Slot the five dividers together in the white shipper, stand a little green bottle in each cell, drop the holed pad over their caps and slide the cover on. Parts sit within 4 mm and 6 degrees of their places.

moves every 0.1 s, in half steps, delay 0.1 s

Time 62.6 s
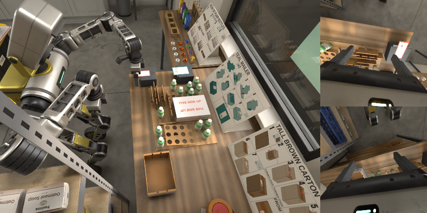C556 R438669357500600500493500600110e415611289 L472682424500600500493500600110e432636483

hold
R500494500 L500494500
R500482500e500482500 L500482500e500482500
R500466500e500464500 L500466500e500464500
R500452500e500454500 L500452500e500454500
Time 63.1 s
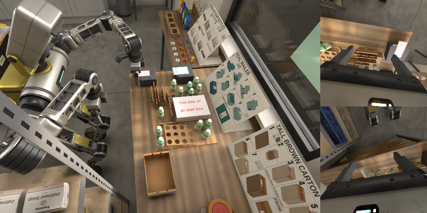C556 R438666357500600500493500600110e415610289 L472679424500600500493500600110e432634483

R500446500e497454501 L500446500e500452500
R500452500e497456501 L500452500e500456500
R500460500e500460500 L500460500e500460500
R500464500e502460501 L500464500e500462500
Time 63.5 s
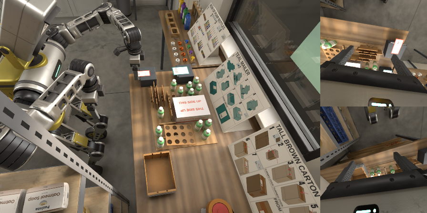C556 R438655357500600500493500600110e415600289 L472668424500600500493500600110e432624483

R500470500e503462499 L500470500e502464501
Re503476499 Le501478503
R500498500
hold
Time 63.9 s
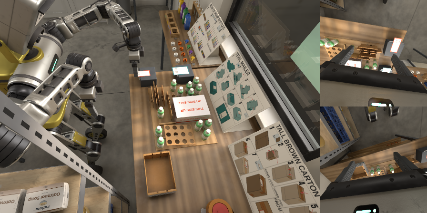C556 R438651357500600500493500600110e415592289 L472663424500600500493500600110e432617483

hold
hold
L500498500
B494500507
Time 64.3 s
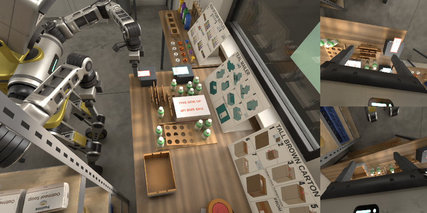C556 R438650357500600500493500600110e415592289 L472663424500600500493500600110e432617483

B483500521
B469499537
L493496503 B458498551
R496498502 B450497561
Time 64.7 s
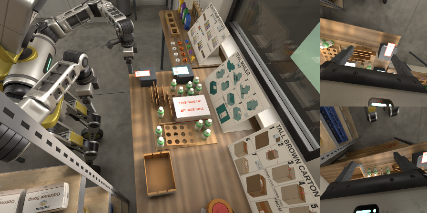C556 R432651363500600500485500599110e415592292 L460663432499600500485500599110e420617486

B445497567
L500500500 B443497569
B445497566
B451497560
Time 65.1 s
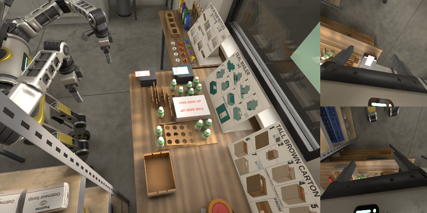C556 R412650374500600500466500594110e410592301 L425663447500600500465500594110e376617493

B459497550
B470498537
B483499522
L503502499 B496500509
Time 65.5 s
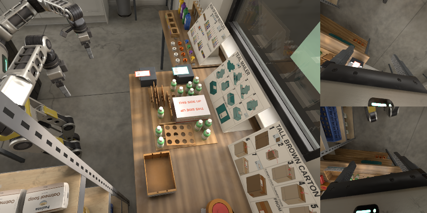C556 R397650378500600500453500588110e405592307 L401663453500600500452500588110e342617491

R505502499 L505502499 B508500510
B519501522
L502502504 B529501537
R501500505 L500502507 B537502548
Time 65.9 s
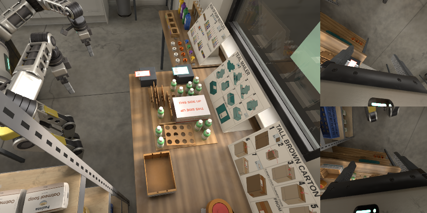C556 R402650385500600500448500586110e410592312 L401663459500600500448500585110e339617493

B544502558
R501500503 B550503566
B554504572
L499500502 B556504574
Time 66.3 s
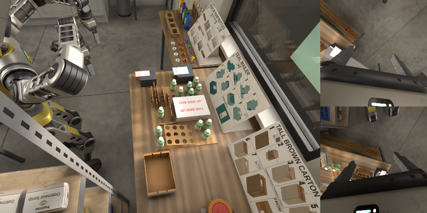C556 R416650413500600500434500575110e436592340 L402663486500600500433500574110e335617506

B556504574
L498500499 B554504571
B550503566
B544503559
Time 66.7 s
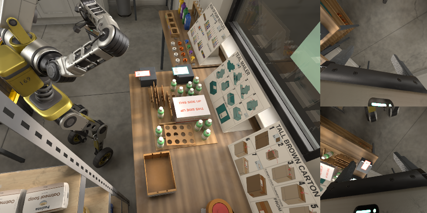C556 R425650449500600500419500558110e461592383 L395663517500600500418500558110e325617522

B537502549
B528501538
L501498498 B519500525
L502498497 B509500511
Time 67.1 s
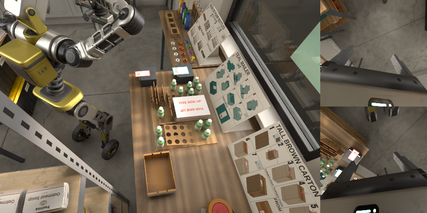C556 R427650472500600500411500546110e473592415 L388663536500600499411500546110e317617532

R500500496 L502498497 B502500498
B501500488
B505500479
R502500501 B508500469
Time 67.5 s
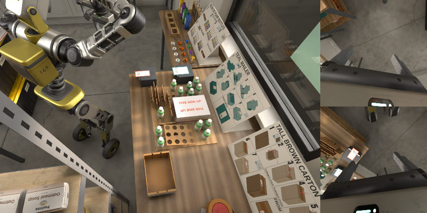C556 R428650472500600500412500548110e474592417 L390663536500600500412500547110e318617534

L503502502 B511500460
B513499453
R501500498 B514499445
B515499438
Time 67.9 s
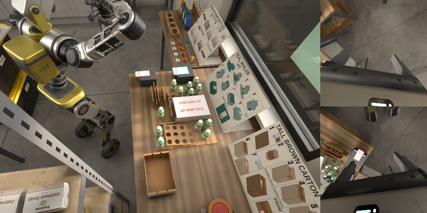C556 R436650467500600500419500558110e475592407 L407663535500600500419500558110e333617541

L501500498 B517499432
B518499428
B519499424
B519499422
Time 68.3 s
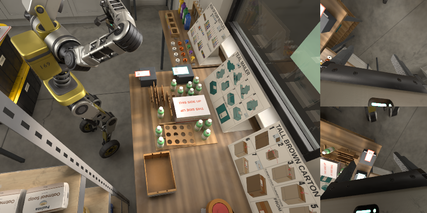C556 R448650455500600500433500574110e473592390 L434663529500600500433500574110e361617550

B519498420
B520498420
B520498421
B519499423
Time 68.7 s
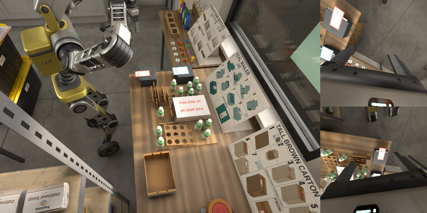C556 R458650440500600500453500588110e466592370 L461663514500600500452500588110e397617552

B518499426
B517499431
B515499437
B514499443
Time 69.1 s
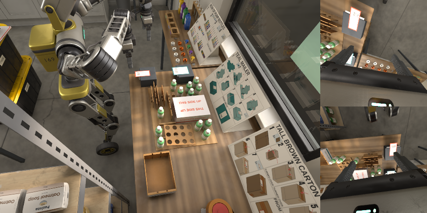C556 R463650424500600500474500596110e455592354 L483663496500600500473500596110e429617547

B512499450
B510500458
L499500502 B508500467
B506500476
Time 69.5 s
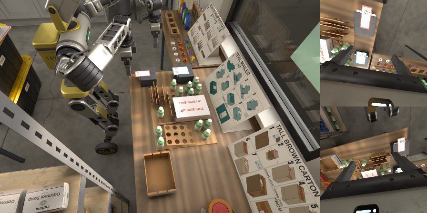C556 R464650413500600500488500599110e446592344 L495663481500600500487500599110e450617539

B504500485
R501500503 L499500502
hold
hold
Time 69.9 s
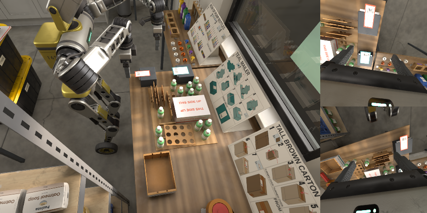C556 R465650410500600500491500600110e443592341 L497663477500600500491500600110e456617536

hold
hold
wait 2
R501500498
R507498492501504498500
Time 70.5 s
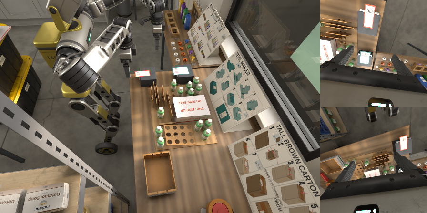C556 R465650411500600500491500600110e443592342 L497663478500600500491500600110e456617536

R516496482500512496500
R526496469501520491500
R533494457502526489500e468508469
R537492443506534487500e457512462
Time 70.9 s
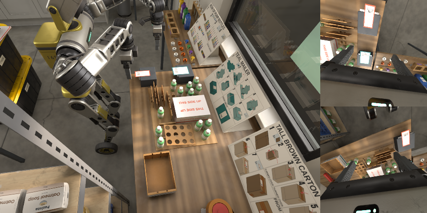C556 R468650407503600501500499600110e441593339 L497663478500600500491500600110e456617536

R541492432507540485500e452522455
R541496420507544485500e449532453
R541500413509548485500e445540452
R537506408511552486500e446550454
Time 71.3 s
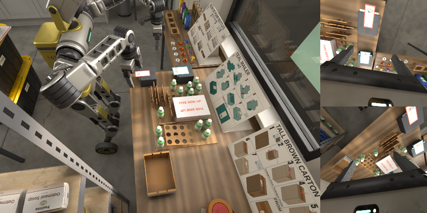C556 R477648392514599503528493596110e431598329 L497663478500600500491500600110e456617536

R532516405514552488500e448564455
R527528409516552489500e450576458
R524538418520550491500e458588465
R521550434522548495500e472600474
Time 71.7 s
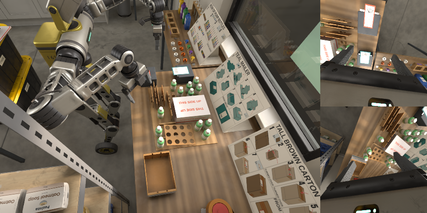C556 R484652372525597506561479576110e419612319 L497663477500600500491500600110e456617536

R522560452523544497500e483606482
R523568474522538499500e494604494 Le500502500
R525572497522532499500e509602505
R528568519522526502500e518602513
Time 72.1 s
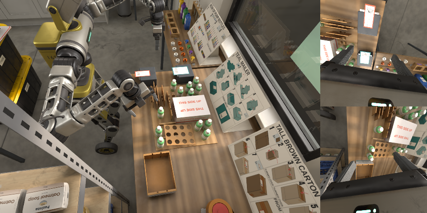C556 R488665361531594514581466548110e415635315 L497663477500600500491500600110e456617536

R530566539521522503500e530596523
R533558557518516501500e541586532
R532548571516510500500e546576537
R531536577514506499500e548564541
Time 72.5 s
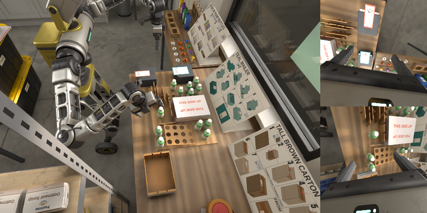C556 R495679369532592523588462528110e421656320 L497663477500600500491500600110e456617536

R527528579510502499500
R523520577508500498500
R520512571507498497500
R515506560505498499500
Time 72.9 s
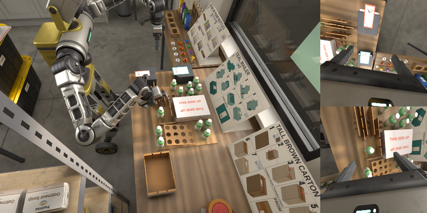C556 R501685386533589530589459522110e432668329 L497663478500600500491500600110e456617536

R509502550504498498500
R506500536
R504500521
hold
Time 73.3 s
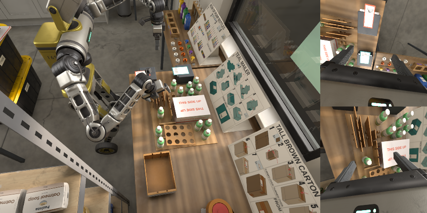C556 R504686397534588533588457522110e439672335 L497663478500600500491500600110e456617536

R502500501
hold
hold
R509512501496502507487
R522528502489504514460
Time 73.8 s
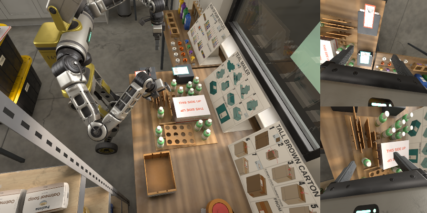C556 R504686398534588533588457522110e439672336 L497663478500600500491500600110e456617536

R540546503479508523467
R553558504474512528465
R555564505471514532500
R549564504473512533486
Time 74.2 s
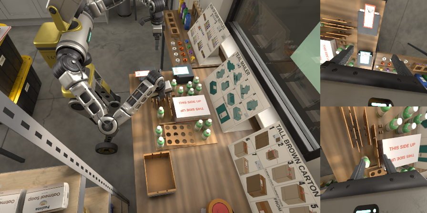C556 R512695399521596519594475521036e450672346 L497663478500600500491500600110e456617536

R534552502477510526500
R519538500485506517500
R507522500492504509500
R503510499
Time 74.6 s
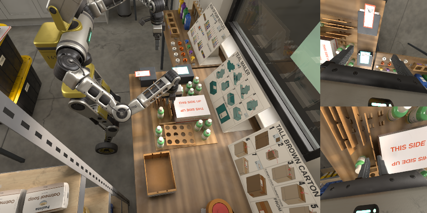C556 R520707399502600502599498517022e461670359 L497663478500600500491500600110e456617536

hold
hold
hold
R500520500499500502500
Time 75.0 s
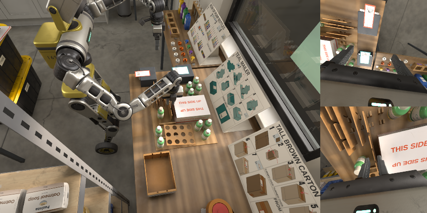C556 R520708399500600501599500516022e462669360 L497663477500600500491500600110e456617536

R502538501497502501500
R502544501
R501538498
R498530499
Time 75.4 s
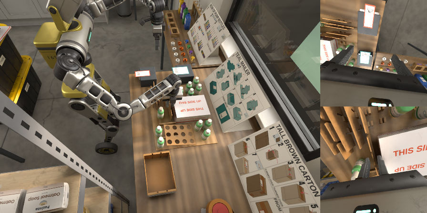C556 R521716399500600499599500515022e461671361 L497663478500600500491500600110e456617536

R500522500
R502512501
hold
hold
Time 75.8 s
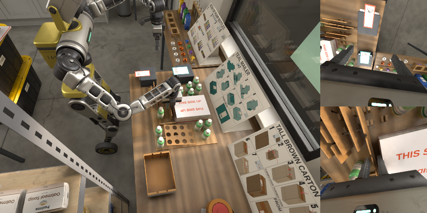C556 R521720399500600500599500515022e460673361 L497663478500600500491500600110e456617536

R500500500500500500478
hold
hold
hold
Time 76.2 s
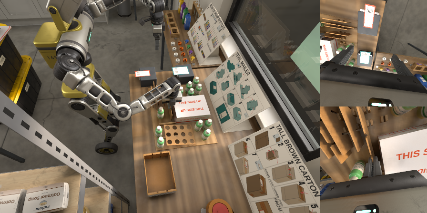C556 R521720399500600499599500515002e460673361 L497663478500600500491500600110e456617536

R500494500
R500466500
R499434497
R497412489e514460480
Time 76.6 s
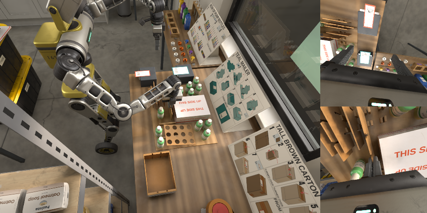C556 R521715399500600500599500515002e461672361 L497663478500600500491500600110e456617536

R495408474e513442463
R490424447e501432440
R485444423e483432424
R483466408502498501500e467452426
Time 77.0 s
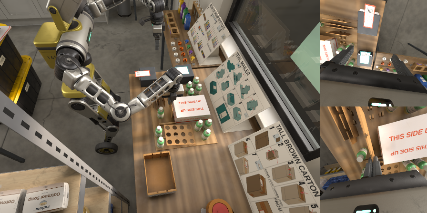C556 R519697391500600499599500515002e462660352 L497663478500600500491500600110e456617536

R482482403e458472435
R481492400
R482494398
R482492398
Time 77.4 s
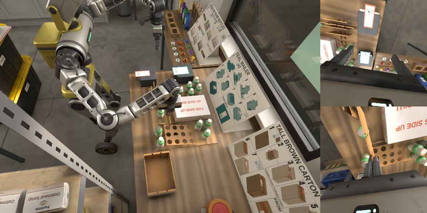C556 R515693369500600500599500516002e454653338 L497663478500600500491500600110e456617536

R479492399
R479494399
R482494398
R482492398
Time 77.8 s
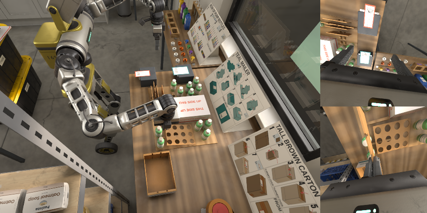C556 R511692347500600500599500516002e443649328 L497663478500600500491500600110e456617536

R481492400
R481494400
R482494398
R482494398497498501500
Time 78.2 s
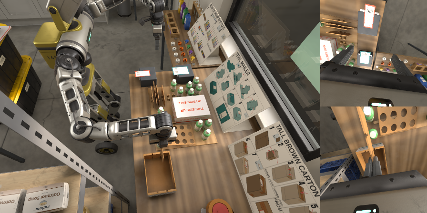C556 R507690325500600500599500516002e436645323 L497663478500600500491500600110e456617536

R481498400
R482516405
R484532414
R490544443500500500500
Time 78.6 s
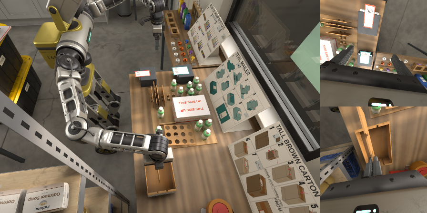C556 R503692304500600500599500517002e433643321 L497663478500600500491500600110e456617536

R495544474
R498530492
R499516497
hold
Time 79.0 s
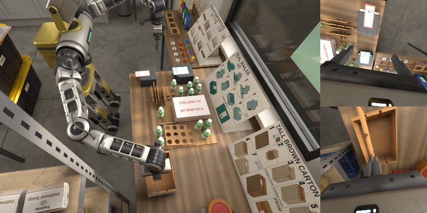C556 R501699298500600500599500517002e433645322 L497663478500600500491500600110e456617536

hold
hold
R501508503496500500500
R501516505492500498500
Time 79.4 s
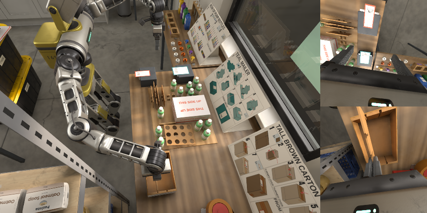C556 R501700298500600499599500517002e433645322 L497663478500600500491500600110e456617536

R500518504494500499500
R499516502
R500510504
R500506504
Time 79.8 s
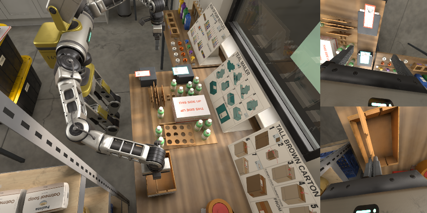C556 R501704298501600495599500517002e432646321 L497663478500600500491500600110e456617536

R499506502503500499500
R500508500504500500500
R501510498506500501500
R502514497506500501500
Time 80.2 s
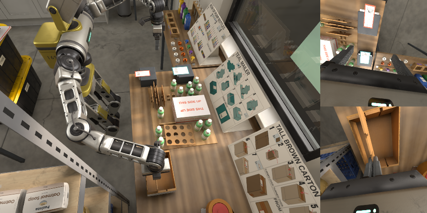C556 R501705299500600498599500517002e432646321 L497663477500600500491500600110e456617536

R501522498
R500532500
R499536497
R499536497
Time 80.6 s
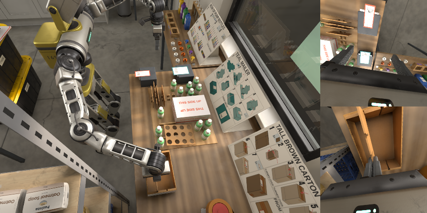C556 R501711298500600500599500517002e434648322 L497663478500600500491500600110e456617536

R500532500
R500530500
R500528500
R500524500
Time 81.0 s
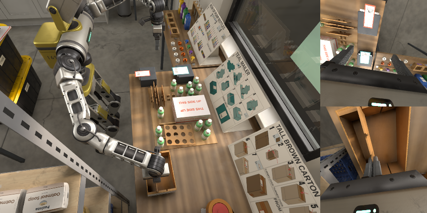C556 R501718298500600500599500517002e435651324 L497663478500600500491500600110e456617536

R500516500
hold
hold
hold
R500498500500500500512
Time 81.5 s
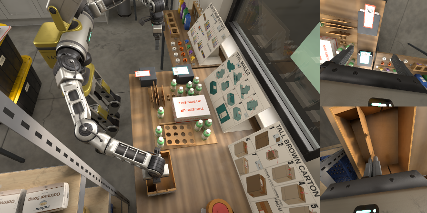C556 R501721298500600500599500517002e436652324 L497663478500600500491500600110e456617536

hold
hold
hold
R500496500
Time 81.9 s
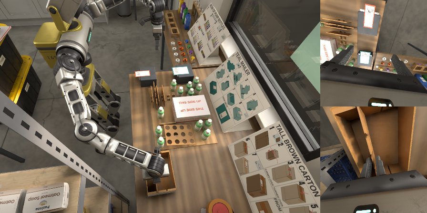C556 R501721298500600500599500517014e436652324 L497663478500600500491500600110e456617536

R500490500
R500480500
R500466500
R500458500
